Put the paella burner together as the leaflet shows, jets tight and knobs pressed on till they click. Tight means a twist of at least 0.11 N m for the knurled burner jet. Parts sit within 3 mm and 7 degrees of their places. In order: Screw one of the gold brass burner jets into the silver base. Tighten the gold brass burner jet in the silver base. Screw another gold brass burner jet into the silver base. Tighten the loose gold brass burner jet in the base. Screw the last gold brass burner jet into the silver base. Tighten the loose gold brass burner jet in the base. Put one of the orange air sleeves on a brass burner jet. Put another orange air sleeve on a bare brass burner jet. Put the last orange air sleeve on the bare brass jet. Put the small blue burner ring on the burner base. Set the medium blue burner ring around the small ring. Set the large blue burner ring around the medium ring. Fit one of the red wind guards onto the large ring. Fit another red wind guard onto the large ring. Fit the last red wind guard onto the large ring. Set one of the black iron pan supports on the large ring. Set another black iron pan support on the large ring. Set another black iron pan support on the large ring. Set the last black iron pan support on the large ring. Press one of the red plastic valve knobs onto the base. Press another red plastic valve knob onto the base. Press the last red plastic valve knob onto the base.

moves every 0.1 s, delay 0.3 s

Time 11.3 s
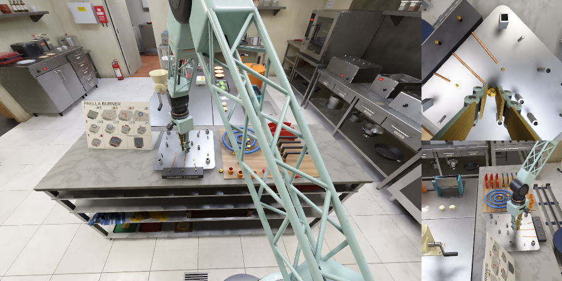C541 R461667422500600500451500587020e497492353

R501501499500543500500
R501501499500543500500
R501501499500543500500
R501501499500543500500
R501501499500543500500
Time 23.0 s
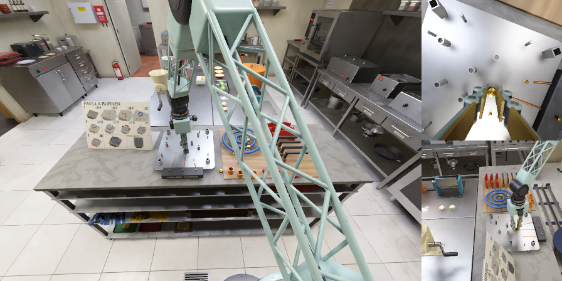C541 R461667422500600500510500401020e497493354

R500499500500542500500
R500499500500543500500
R500499500500538500511
R500499500500522500500
R500499500500507500500
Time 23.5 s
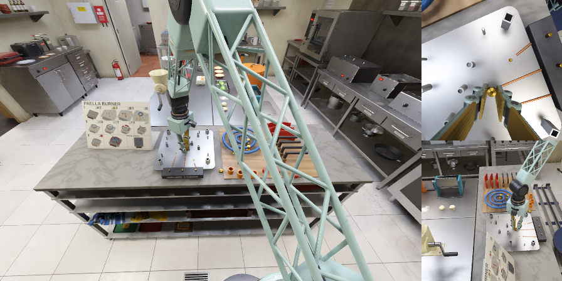C541 R461667422501600500438500421020e497493354

hold
hold
hold
R500500500500483500500
R500500500500466500500
R500500500500457500500
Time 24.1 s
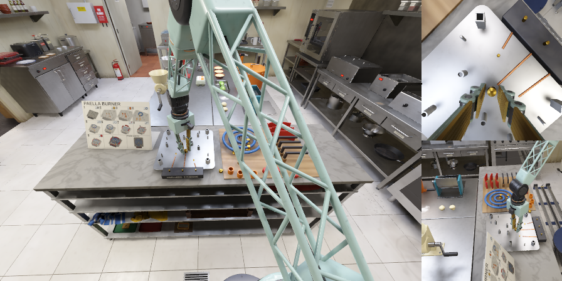C541 R461667422500600499424500435032e497493354

R500500500500457500500
R500500500500457500500
R500500500500457500500
R500500500500457500500
R500500500500457500500
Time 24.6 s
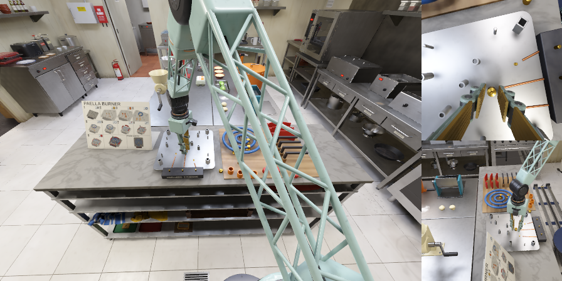C541 R461667422501600500483500401031e497493354

R500500500500457500500
R500500500500458500500
R500500500500458500500
R500500500500457500500
R500500500499457500500
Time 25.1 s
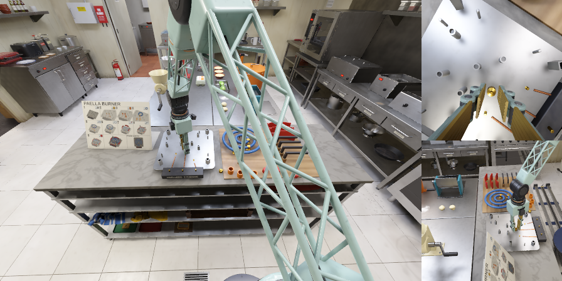C541 R461667422500600500557500418031e497493354

R500500500499457500500
R500500500500457500500
R500500500500457500500
R500500500500457500500
R500500500500458500500
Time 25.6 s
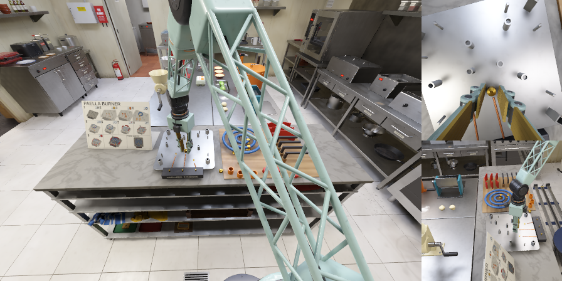C541 R461667422500600500598500481031e497493354

R500499500500458500500
R500499500500458500500
R500500500500457500500
R500501500500457500500
R500500500500457500500
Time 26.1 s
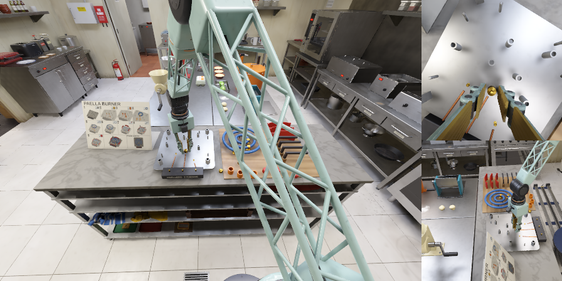C541 R461667422500600500584500554031e497493353

R500500500500458500500
R500500500500458500500
R500500500500457500500
R500501500500457500500
R500500500500458500500
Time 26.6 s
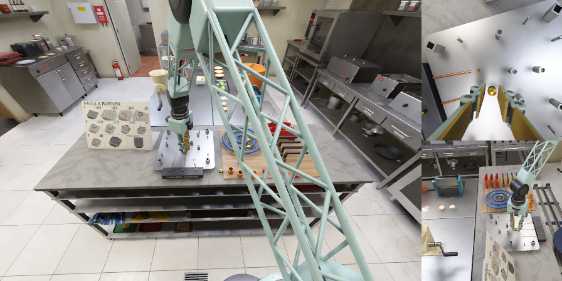C541 R461667422500600500522500597031e497493354

R500500500500458500500
R500500500500457500500
R500499500500457500500
R500500500500457500500
R500500500500458500500
